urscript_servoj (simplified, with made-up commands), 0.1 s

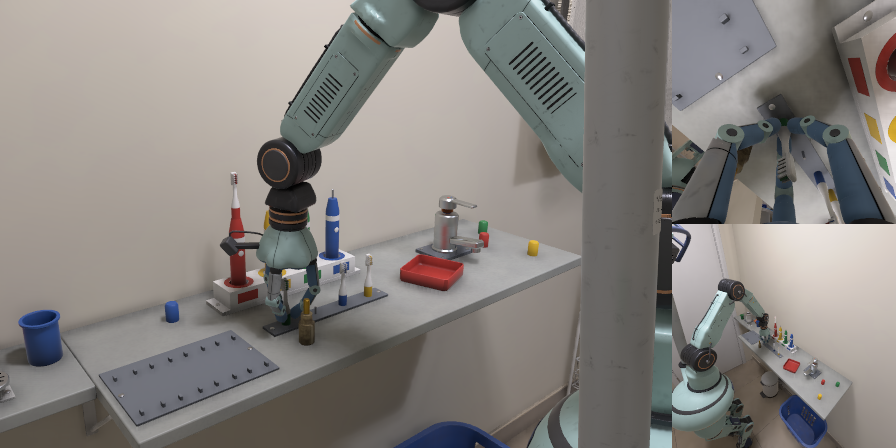R joints -17 31 105 -5 34 82, 466 149 30, 6 1 -100, 50 -87 2, 11, tips 0 -13 146, 11 7 145, -12 7 146. Torso joints 277. Base. Camera -253 635 466, 73 -60 -31, -63 -78 1
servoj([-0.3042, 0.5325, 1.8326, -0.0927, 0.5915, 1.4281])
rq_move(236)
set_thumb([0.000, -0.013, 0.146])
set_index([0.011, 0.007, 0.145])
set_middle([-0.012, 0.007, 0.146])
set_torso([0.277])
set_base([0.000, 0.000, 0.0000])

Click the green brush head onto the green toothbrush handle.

servoj([-0.3045, 0.5262, 1.8326, -0.0920, 0.5972, 1.4276])
rq_move(255)
set_thumb([0.000, -0.007, 0.143])
set_index([0.005, 0.003, 0.142])
set_middle([-0.004, 0.002, 0.142])
